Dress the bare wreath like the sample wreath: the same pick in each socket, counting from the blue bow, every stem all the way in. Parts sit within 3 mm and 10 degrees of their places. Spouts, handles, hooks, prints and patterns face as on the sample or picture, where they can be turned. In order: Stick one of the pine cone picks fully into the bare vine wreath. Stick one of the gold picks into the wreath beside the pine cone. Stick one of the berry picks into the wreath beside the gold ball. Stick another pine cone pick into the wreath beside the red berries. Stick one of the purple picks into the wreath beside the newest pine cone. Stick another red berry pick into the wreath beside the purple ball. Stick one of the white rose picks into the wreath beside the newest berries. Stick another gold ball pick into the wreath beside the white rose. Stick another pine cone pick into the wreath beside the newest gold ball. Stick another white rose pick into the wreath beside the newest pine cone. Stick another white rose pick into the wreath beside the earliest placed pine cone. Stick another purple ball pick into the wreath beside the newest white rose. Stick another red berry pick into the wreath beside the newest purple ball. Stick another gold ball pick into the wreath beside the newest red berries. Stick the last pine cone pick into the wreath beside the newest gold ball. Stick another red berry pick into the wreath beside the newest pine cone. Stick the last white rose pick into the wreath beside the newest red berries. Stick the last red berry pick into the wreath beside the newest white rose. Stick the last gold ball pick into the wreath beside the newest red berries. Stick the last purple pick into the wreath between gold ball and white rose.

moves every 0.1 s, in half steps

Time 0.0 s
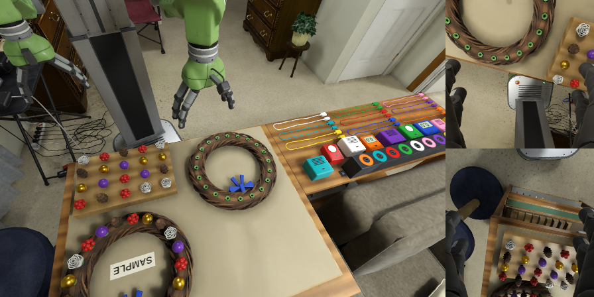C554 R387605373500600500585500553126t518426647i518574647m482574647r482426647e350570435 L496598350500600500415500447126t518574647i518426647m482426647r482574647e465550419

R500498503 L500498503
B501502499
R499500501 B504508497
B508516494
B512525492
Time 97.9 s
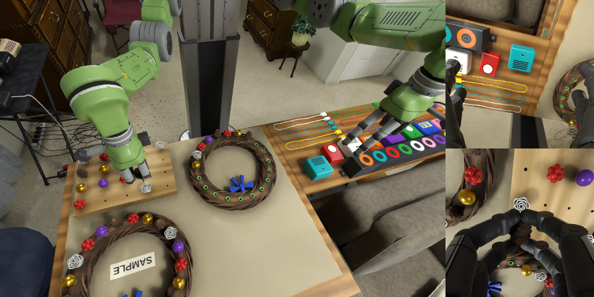C554 R458624316499600499456500590000t519494646i518508646m482507646r482493646e459577393 L604598333500600500412501452126t518574647i518426647m482426647r482574647e577551404

R610500537
R609498535
R608500534
R599502531
R576512525
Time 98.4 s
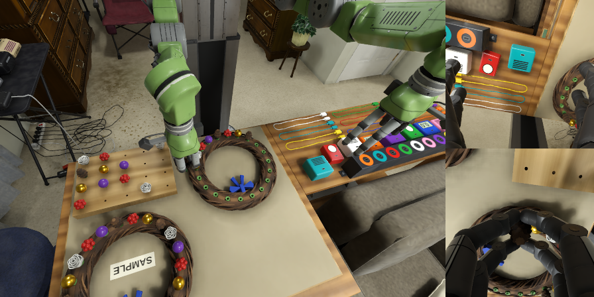C554 R486624325499600499456500590000t519494646i518508646m482507646r482493646e469579399 L604598333500600500412501452126t518574647i518426647m482426647r482574647e577551404

R547518518
R520514508
R504504504500500497500
hold
hold
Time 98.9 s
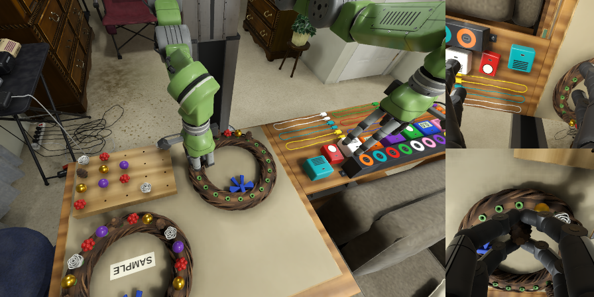C554 R493627327500600500456500590000t519494646i518508646m482507646r482493646e471581400 L604598333500600500412500452126t518574647i518426647m482426647r482574647e577551404

R499498501
hold
hold
R497498500
hold
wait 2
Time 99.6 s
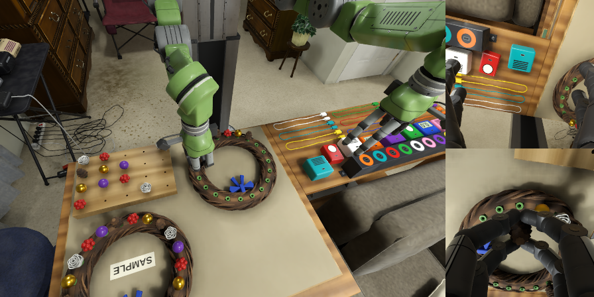C554 R492627327500600500456500590000t519494646i518508646m482507646r482493646e471581400 L604598333500600500412500452126t518574647i518426647m482426647r482574647e577551404

R499514501500490500500
R499528501500482500500
R499538501500478500500
R499538501500480500500
R500534503500488500500
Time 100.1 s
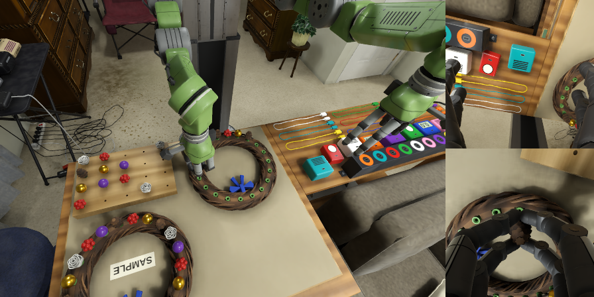C554 R492634327500600500443500582000t519494646i518508646m482507646r482493646e471583400 L604598333500600500412500452126t518574647i518426647m482426647r482574647e577551404

R500524503
R500516503
R497512503
R497508503t500501499i500498499m500497499r500503499
Rt500495500i500503500m500503500r500496500
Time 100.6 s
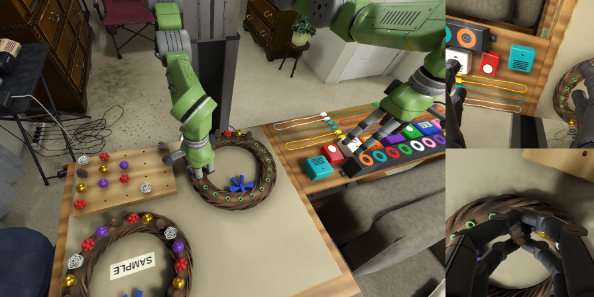C554 R492639327500600500442500581000t519494646i518508646m482507646r482493646e470585401 L604598333500600500412500452126t518574647i518426647m482426647r482574647e577551404

R500502503t499491500i500507500m500508500r500492500
Rt499491500i500508500m500509500r500491500
Rt499493501i500507501r500492501
Rt500497501i500503501r500496501
Rm500501500r500499500
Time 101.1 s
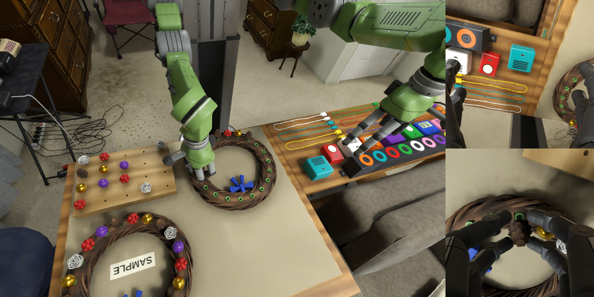C554 R492639327500600500442500581016t518484647i518516647m482516646r482484647e470585401 L604598333500600500412500452126t518574647i518426647m482426647r482574647e577551404

Rt500501500
Ri500499500
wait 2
R499470501
R500446503t500504500i500497500m500498500r500502500
R506450508t500506500i500495500m500496500r500504500
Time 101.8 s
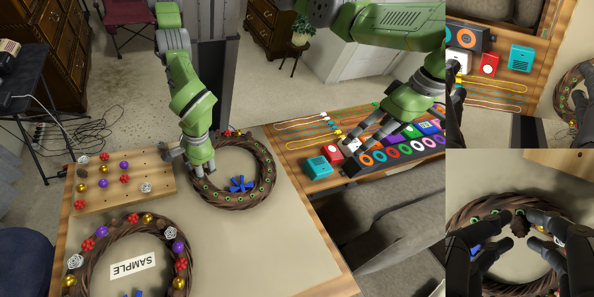C554 R492634327500600500442500581014t518485647i518515647m482516646r482485646e471583401 L604598333500600500412500452126t518574647i518426647m482426647r482574647e577551404

R513470516i500495500m500496500r500504500
R516486516t500506500i500494500m500496500r500505500
R514496511t500506500i500494500m500495500r500505500
R507502507i500494500r500505500
R501506504m500495500r500505500
